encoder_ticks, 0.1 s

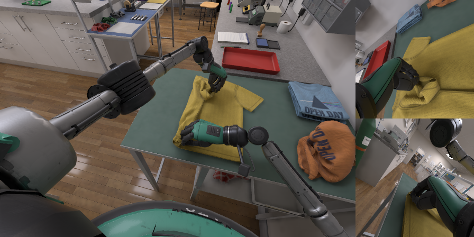R joints 13 29 -37 111 85 -56 -60, 332 56 927, 0 53 -85, 1 85 53, 0, tips 15 50 120, 21 56 125, 4 55 124, -12 54 121, -28 56 109. L joints 73 -1 -55 26 79 -64 -56, 633 -4 935, -1 4 -100, -34 94 4, 0, tips 18 -47 122, 20 -58 127, 4 -52 124, -12 -51 122, -28 -53 109. Torso joints 334. Base. Head 15 50. Camera 93 20 1383, 59 17 -79, 26 -97 -1
2197,2376,1629,3315,3019,1412,1366,0,15,50,120,21,56,125,4,55,124,-12,54,121,-28,56,109,2877,2039,1418,2345,2945,1317,1413,0,18,-47,122,20,-58,127,4,-52,124,-12,-51,122,-28,-53,109,334,0,0,2048,2220,2616

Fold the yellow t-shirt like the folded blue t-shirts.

2234,2391,1606,3340,2952,1386,1454,12,15,31,125,21,62,125,4,62,126,-12,62,121,-28,64,109,2861,2052,1418,2384,2937,1337,1452,8,15,-33,124,21,-60,125,4,-61,125,-12,-60,122,-28,-60,109,334,0,0,2048,2219,2616
